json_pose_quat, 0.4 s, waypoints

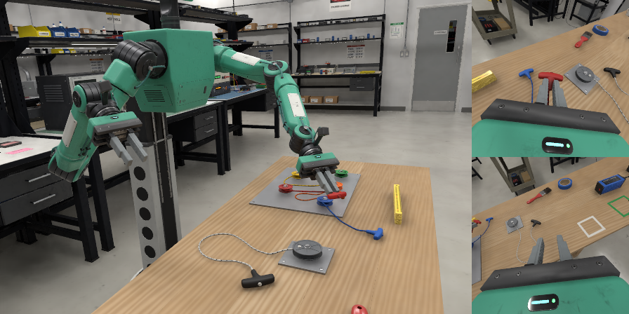R 370 -629 268, 75 -24 -61, -31 -95 -1, 27. L 739 -289 108, 58 -64 -50, -74 -67 -1, 10. Camera 917 -1211 477, -43 86 -28, 90 44 -5
{"right": {"position": [0.370, -0.629, 0.268], "rotation": [0.067, 0.886, -0.144, 0.436], "gripper": 0.027}, "left": {"position": [0.739, -0.289, 0.108], "rotation": [0.200, 0.791, -0.353, 0.458], "gripper": 0.010}}

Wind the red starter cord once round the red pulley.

{"left": {"position": [0.787, -0.196, 0.113], "rotation": [0.175, 0.809, -0.313, 0.465], "gripper": 0.000}}
